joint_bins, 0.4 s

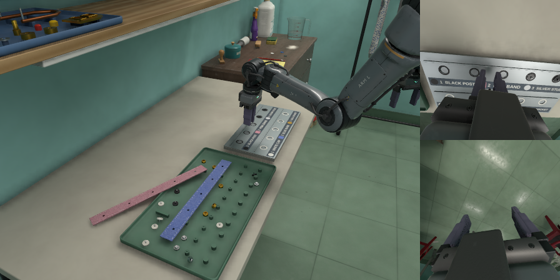R joints 17 1 3 84 -1 -101 -2, 527 -269 46, 0 0 -100, 0 -100 0, 94. L joints 21 9 15 77 22 -97 6, 528 441 51, 4 1 -100, 71 -70 2, 21. Torso joints 480. Base. Camera -502 835 627, 83 -19 -52, -23 -97 -1

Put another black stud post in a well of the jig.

128 128 128 128 128 128 128 255 102 130 167 157 113 126 91 58 128 128 128 128
